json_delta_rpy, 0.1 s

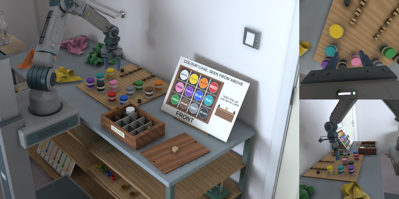R 567 142 894, -1 -1 -100, 57 -82 0, 62. Base. Camera -776 -1735 2108, 56 64 -53, 76 -65 0

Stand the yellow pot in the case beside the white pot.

{"arm": {"position": {"x": 8.1, "y": 18.4, "z": -2.9}, "rotation": {"roll": 0.0, "pitch": 0.0, "yaw": -0.7}}}
